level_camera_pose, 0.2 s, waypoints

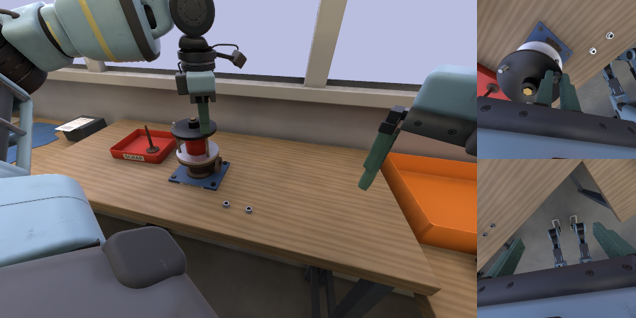R 196 150 128, 0 100 0, 70 0 -71, 110. L -76 193 397, -1 100 1, 22 1 -98, 12. Camera 357, 0 58 81, 100 0 0
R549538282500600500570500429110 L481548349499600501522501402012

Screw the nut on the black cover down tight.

L481549349500600500471500404000
